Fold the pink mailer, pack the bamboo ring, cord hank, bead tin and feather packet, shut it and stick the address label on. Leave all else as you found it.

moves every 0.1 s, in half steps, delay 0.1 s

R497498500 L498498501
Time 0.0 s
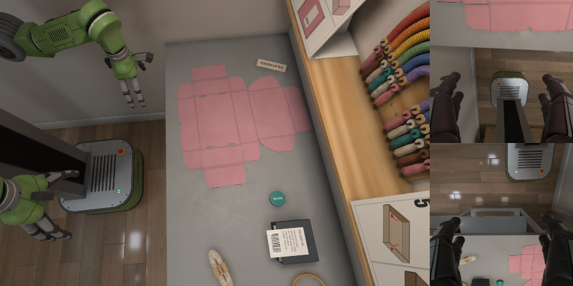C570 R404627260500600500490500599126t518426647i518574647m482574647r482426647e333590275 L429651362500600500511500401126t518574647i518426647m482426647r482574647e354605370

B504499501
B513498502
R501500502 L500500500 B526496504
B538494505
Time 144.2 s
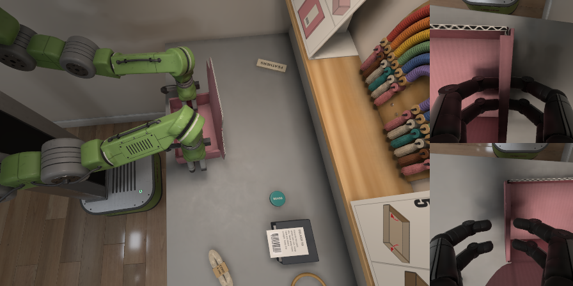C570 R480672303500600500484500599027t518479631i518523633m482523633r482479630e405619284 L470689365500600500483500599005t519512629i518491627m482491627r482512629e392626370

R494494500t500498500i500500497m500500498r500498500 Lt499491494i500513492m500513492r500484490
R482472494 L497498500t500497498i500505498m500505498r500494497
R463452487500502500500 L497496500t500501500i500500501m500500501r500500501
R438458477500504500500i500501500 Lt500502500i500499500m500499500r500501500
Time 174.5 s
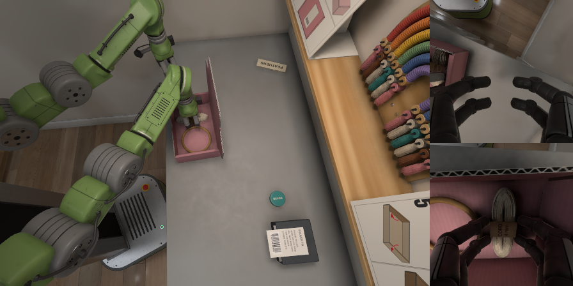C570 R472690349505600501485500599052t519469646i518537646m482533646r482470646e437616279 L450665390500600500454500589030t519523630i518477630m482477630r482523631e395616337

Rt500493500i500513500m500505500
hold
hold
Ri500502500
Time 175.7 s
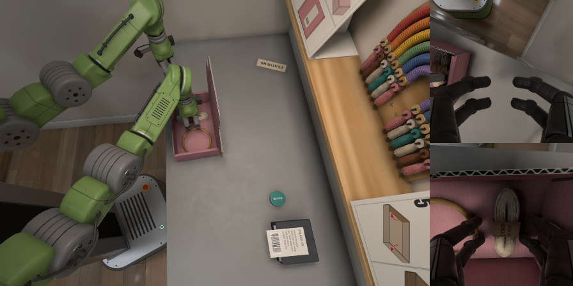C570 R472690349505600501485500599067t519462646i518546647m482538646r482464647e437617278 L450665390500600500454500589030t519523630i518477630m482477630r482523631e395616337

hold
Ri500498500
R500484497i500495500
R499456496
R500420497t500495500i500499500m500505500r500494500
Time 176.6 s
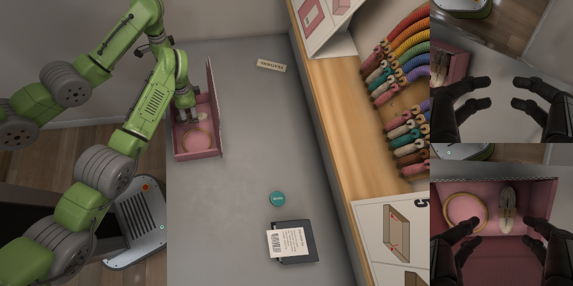C570 R473668343506600501485499599069t519458646i518543647m482543646r482458647e436611272 L450665390500600499454501589030t519523630i518477630m482477630r482523631e395616337

R519482384
R518498377e487536417
R518504377e485536418
R519504378e482528421
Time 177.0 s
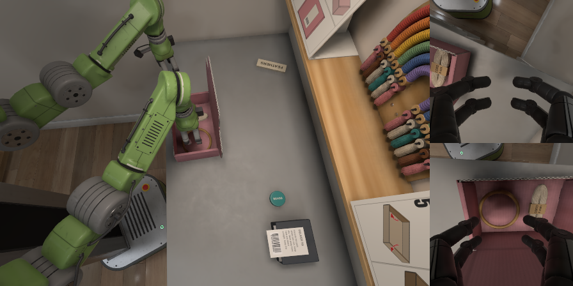C570 R477666319506600502485499599069t519457646i518543647m482543646r482458647e432618254 L450665390500600500454500589030t519523630i518477630m482477630r482523631e395616337

R519504378e478524422
R518506377
R518504377
R521504377
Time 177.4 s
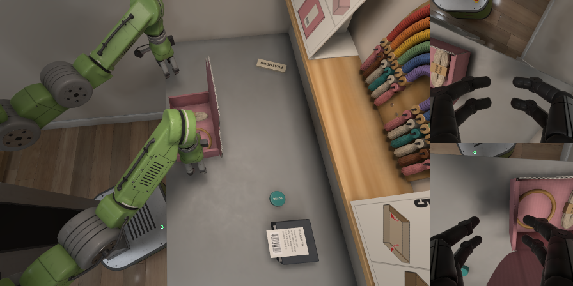C570 R481667294506600502485499599069t519457646i518543647m482543646r482458647e427622238 L450665390500600500454501589030t519523630i518477630m482477630r482523631e395616338

R522506378
R541510394
R573516422
R601522452
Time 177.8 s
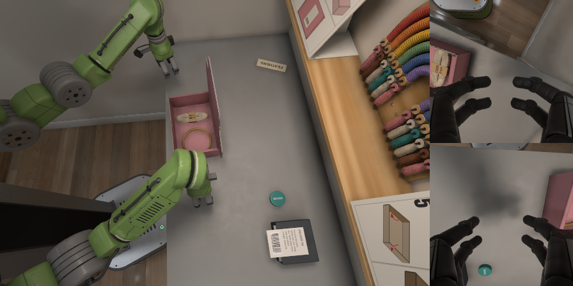C570 R490669274505600502485499599069t519457646i518543647m482543646r482458647e425625230 L450665390500600500454500589030t519523630i518477630m482477630r482523631e395616338

R615524475499500498500
R619524488
R618524491
R617522489
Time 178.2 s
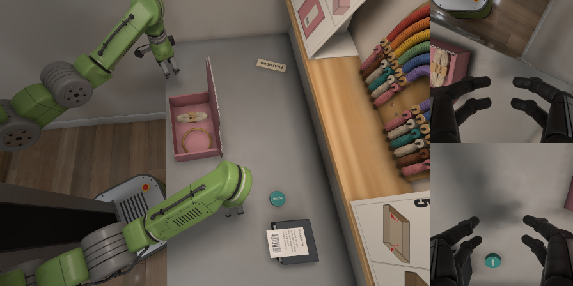C570 R514674270504600501485500599069t519457646i518543647m482543646r482458647e443625236 L450665390500600500454500589030t519523630i518477630m482477630r482523631e395616337

R617522489
R618522491
R618522491
R604518492
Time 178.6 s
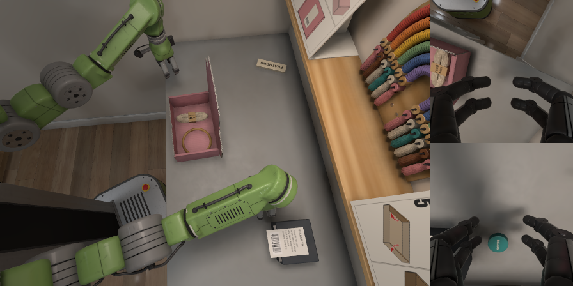C570 R538680268504600501485500599069t519457646i518543647m482543646r482458647e463619240 L450665390500600500454500589030t519523630i518477630m482477630r482523631e395616337

R577512492
R543506495
R517500496
hold
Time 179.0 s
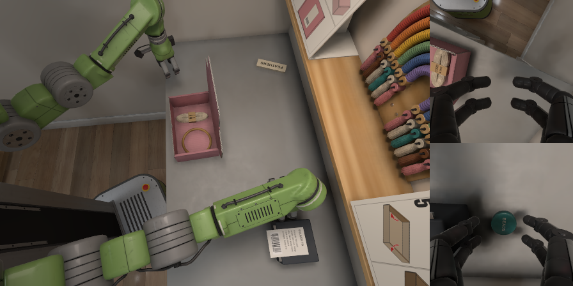C570 R549682267505600501485500599069t519457646i518543647m482543646r482458647e473614242 L450665390500600500454500589030t519523630i518477630m482477630r482523631e395616337

hold
hold
hold
R498500501
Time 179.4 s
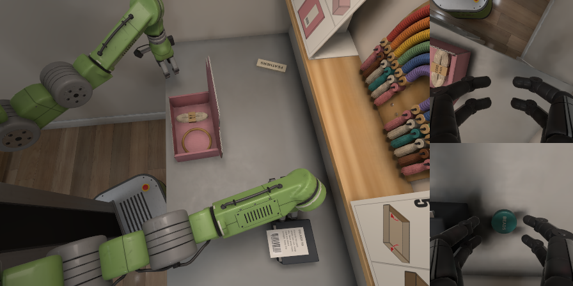C570 R549682267505600501485500599069t519457646i518543647m482543646r482458647e473615242 L450665390500600500454500589030t519523630i518477630m482477630r482523631e395616337

R498500501
R498498501
hold
hold
hold
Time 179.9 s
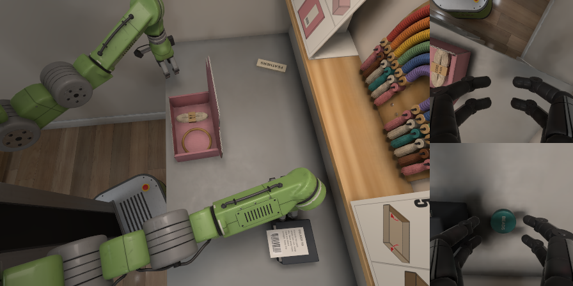C570 R549682268506600501485500599069t519457646i518543647m482543646r482458647e473615242 L450665390500600500454500589030t519523630i518477630m482477630r482523631e395616337

R500516506
R500532513
R499542511
R500538506
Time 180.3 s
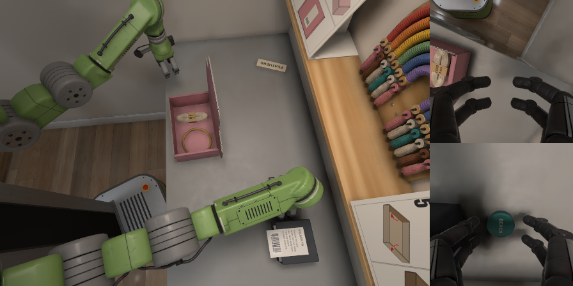C570 R550688270505600501485500599069t519457646i518543647m482543646r482458647e474615243 L450665390500600500454500589030t519523630i518477630m482477630r482523631e395616337

R497524500
R496508498
hold
Rt500503500i500497500m500497500r500503500
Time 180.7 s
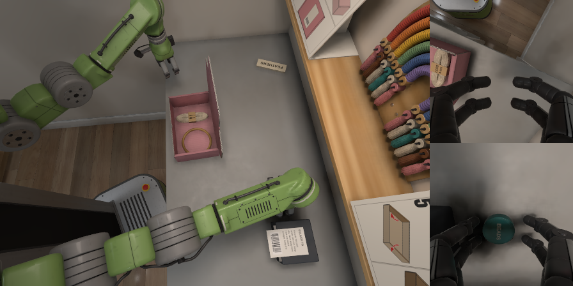C570 R550691270505600501485499599069t519457646i518543646m482543646r482458647e474616243 L450665390500600500454500589030t519523630i518477630m482477630r482523631e395616337

Rt500505500i500495500m500495500r500505500e504514502
Rm500495500e501512502
Rt500505500i500495500m500495500r500505500
Rt500505500i500495500m500495500r500505500
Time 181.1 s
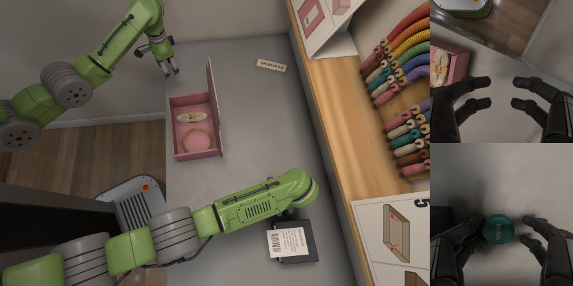C570 R550691270505600502485499599063t519463646i518541646m482538647r482462647e474618243 L450665390500600500454500589030t519523630i518477630m482477630r482523631e395616337

Ri500495500m500495500r500505500
Rt500505500i500495500m500495500r500505500
Rt500504500i500495500m500495500r500505500
Rt500504500i500495500m500495500r500505500
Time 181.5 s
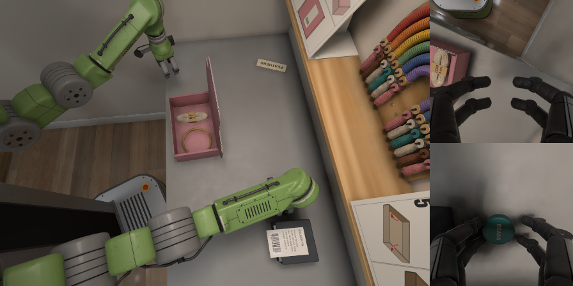C570 R550691270505600501485499599054t519468646i518538646m482532647r482468647e474618243 L450665390500600500454500589030t519523630i518477630m482477630r482523631e395616337

Rt500504500i500495500m500495500r500506500
Rt500504500i500495500m500495500r500506500
Rt500504500i500495500m500495500r500506500
Rt500504500i500495500m500495500r500506500
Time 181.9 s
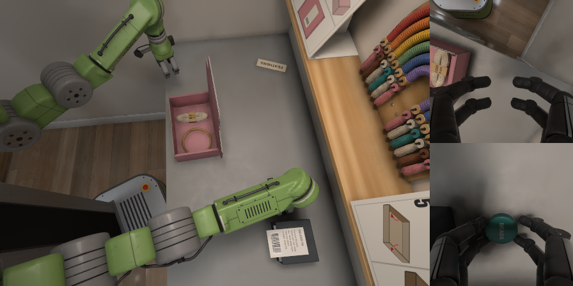C570 R550691270505600501485500599046t519472646i518535646m482528647r482473647e474618243 L450665390500600500454500589030t519523630i518477630m482477630r482523631e395616337

Rt500499500i500495500m500500499r500501499
Rt500499500i500495500
Ri500495500m500500499
hold
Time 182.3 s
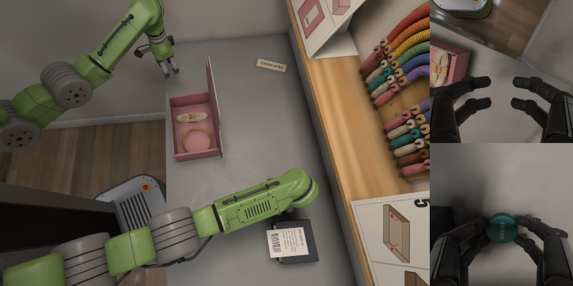C570 R550691270505600501485500599042t519472646i518531646m482528646r482474646e474618243 L450665390500600500454500589030t519523630i518477630m482477630r482523631e395616337

Ri500495500m500501500
hold
Rt500502500i500497500m500498500r500503500
Rt500507499i500490498m500489498r500510498
Rt500513496i500482495m500482495r500518494
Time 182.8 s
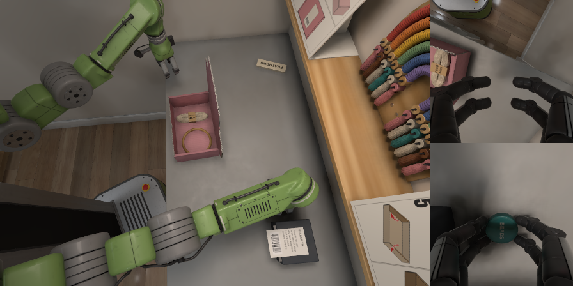C570 R550691270505600501485499599041t519472646i518530646m482528646r482475646e474618243 L450665390500600500454500589030t519523630i518477630m482477630r482523631e395616337

Rt500514496i500479494m500481494r500519493
R499494498r500517494
R499486498m500485495r500515495
R499474498
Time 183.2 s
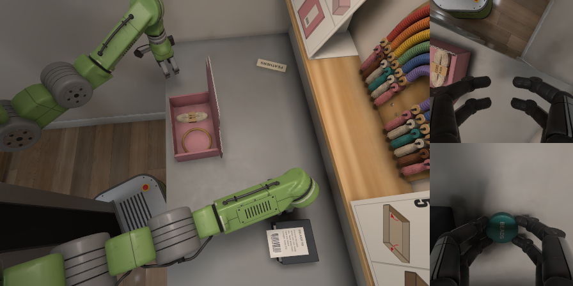C570 R550690270505600501485500599038t519474646i518528646m482524645r482478645e474618243 L450665390500600500454500589030t519523630i518477630m482477630r482523631e395616337

R497466500
R496464498
R497466500
R499478498
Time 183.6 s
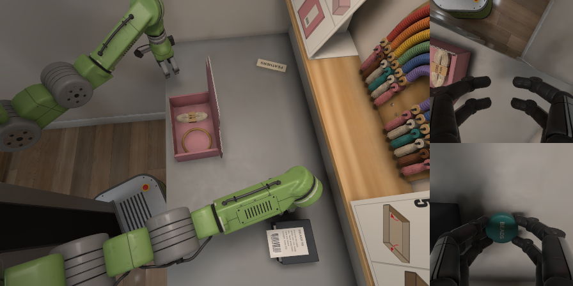C570 R550684270506600501485500599038t519474646i518528646m482524645r482478645e473616243 L450665390500600500454500589030t519523630i518477630m482477630r482523631e395616337

R499490498
hold
hold
hold
hold
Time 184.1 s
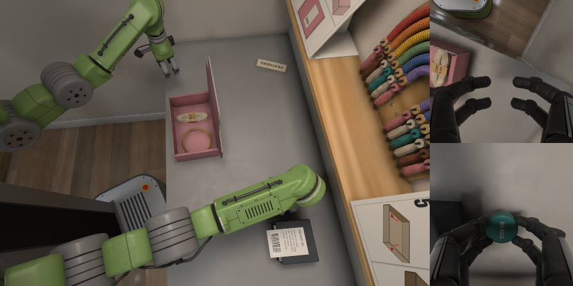C570 R550682270506600501485500599038t519474646i518528646m482524645r482478645e473616243 L450665390500600500454500589030t519523630i518477630m482477630r482523631e395616337

R496496498
hold
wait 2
R469492500
R438484501e445536492
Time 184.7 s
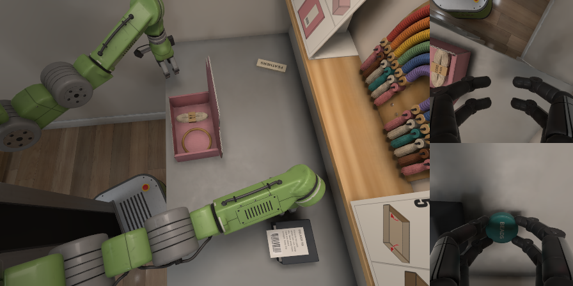C570 R549682270506600501485500599038t519474646i518528646m482524645r482478645e471617243 L450665390500600500454500589030t519523630i518477630m482477630r482523631e395616337

R405480503e423550490
R389474506
R379474506
R378474505
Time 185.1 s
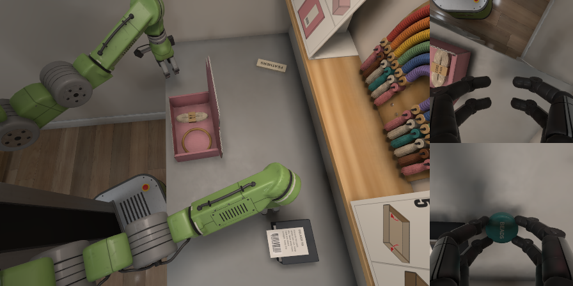C570 R530677271507600501485500599038t519474646i518528646m482524645r482478645e453626239 L450665390500600500454500589030t519523630i518477630m482477630r482523631e395616337

R378474505
R379474506
R379474506
R380474508498502504500
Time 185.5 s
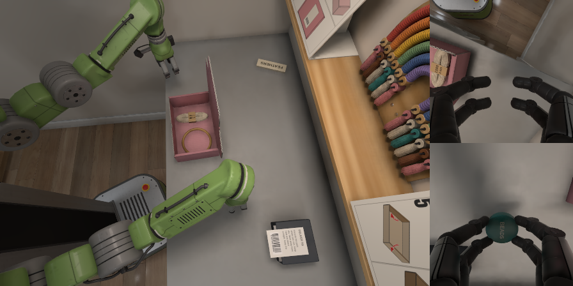C570 R505672272507600501485500599038t519474646i518528646m482524645r482478645e433628234 L450665390500600500454500589030t519523630i518477630m482477630r482523631e395616337

R387476525
R401478548e459494495
R431484580e494496521
R461490605
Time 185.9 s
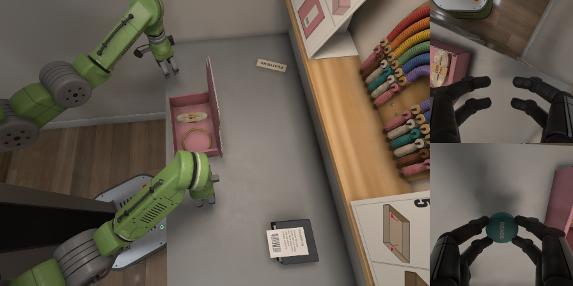C570 R483667279507600501486500599038t519474646i518528646m482524645r482478645e424627232 L450665390500600500454500589030t519523630i518477630m482477630r482523631e395616338

R477492620
R481494622
R481492622503500500500
R481494619
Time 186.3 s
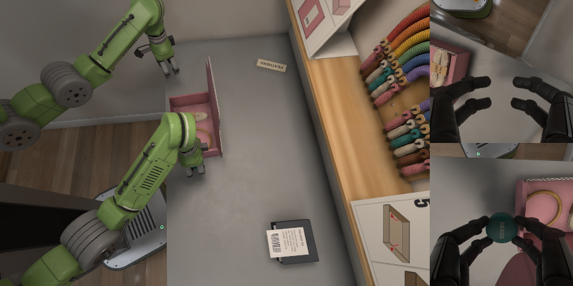C570 R479666303505600499486501599038t519474646i518528646m482524645r482478645e430622247 L450665390500600500454500589030t519523630i518477630m482477630r482523631e395616337

R480512612
R483538597t499513496i501480494m501485496r501515496
R488574560
R495598525
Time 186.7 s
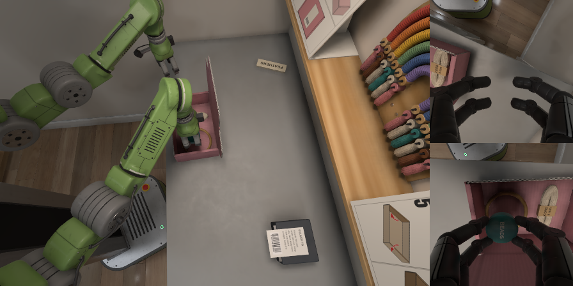C570 R475671325505600499486501599038t519474646i518528646m482524645r482478646e433622260 L450665390500600500454500589030t519523630i518477630m482477630r482523631e395616337

R500590503
R500562497
R499538496
R497522497
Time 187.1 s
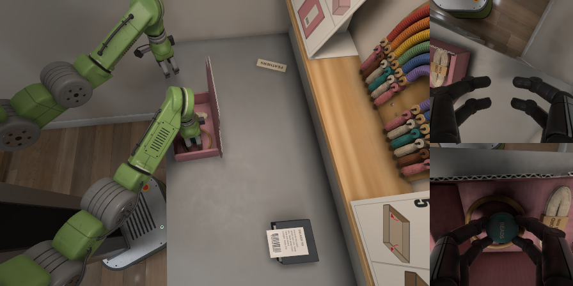C570 R475688327505600500486501599038t519474646i518528646m482524646r482478646e433628260 L450665390500600500454500589030t519523630i518477630m482477630r482523631e395616337

R499510498
Rt499510497i501485496m501488497r501511497
Rt500503499i500495499m500496499r500504499
Rt500499500i500501500m500501500r500499500
